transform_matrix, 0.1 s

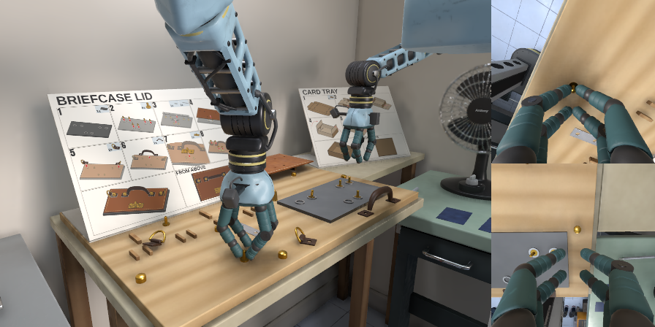R 334 -170 94, 0 0 -100, 0 -100 0, 20, tips 19 -18 131, 19 18 131, -19 18 131, -19 -18 131. L 246 318 37, 0 0 -100, 86 50 0, 4, tips 18 11 132, 19 -10 132, -19 -9 131, -19 7 131. Base. Camera -135 660 314, 72 -64 -26, -67 -75 -1
right matrix: 1.000 -0.001 0.000 0.334 -0.001 -1.000 0.002 -0.170 0.000 -0.002 -1.000 0.094; gripper: 0.020; thumb: 0.019 -0.018 0.131; index: 0.019 0.018 0.131; middle: -0.019 0.018 0.131; ring: -0.019 -0.018 0.131
left matrix: -0.503 0.864 -0.001 0.246 0.864 0.503 0.004 0.318 0.004 0.002 -1.000 0.037; gripper: 0.004; thumb: 0.018 0.011 0.132; index: 0.019 -0.010 0.132; middle: -0.019 -0.009 0.131; ring: -0.019 0.007 0.131
base: 0.000 0.000 0.000

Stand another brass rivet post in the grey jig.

right matrix: 1.000 -0.001 -0.001 0.334 -0.001 -1.000 0.002 -0.170 -0.001 -0.002 -1.000 0.094; thumb: 0.019 -0.019 0.131
left matrix: -0.502 0.865 -0.001 0.247 0.865 0.502 0.002 0.318 0.002 0.000 -1.000 0.038; gripper: 0.002; thumb: 0.019 0.008 0.130; index: 0.019 -0.006 0.130; middle: -0.019 -0.004 0.130; ring: -0.019 0.003 0.130
